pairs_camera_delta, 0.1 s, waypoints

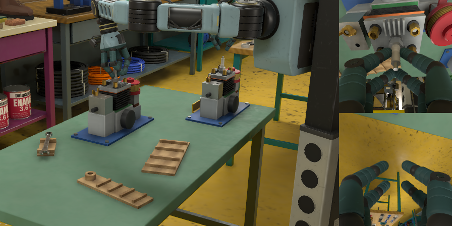R 218 -274 2176, 4 81 58, -97 -10 21, 19, tips 19 -18 131, 19 17 131, -19 17 131, -19 -17 131. L -167 -133 1777, 21 96 16, 55 -25 80, 8, tips 19 13 130, 19 -12 131, -19 -6 128, -19 6 128. Base. Camera 648, 3 -95 -32

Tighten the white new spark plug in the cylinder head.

R: position x=+0 y=+0 z=+0 rotation rx=-0.1 ry=-0.4 rz=-0.1 grip=-1 thumb thumb_x=+0 thumb_y=+0 thumb_z=+0 index index_x=+0 index_y=-1 index_z=+0 middle middle_x=+0 middle_y=+0 middle_z=+0 ring ring_x=+0 ring_y=+1 ring_z=+0 | L: position x=-9 y=+2 z=-7 rotation rx=-1.4 ry=+36.5 rz=+12.3 grip=-8 thumb thumb_x=-1 thumb_y=-10 thumb_z=-4 index index_x=+0 index_y=+15 index_z=-7 middle middle_x=+0 middle_y=+6 middle_z=-4 ring ring_x=+0 ring_y=-7 ring_z=-4 | base forward=+0 left=+0 turn_left=+0.0
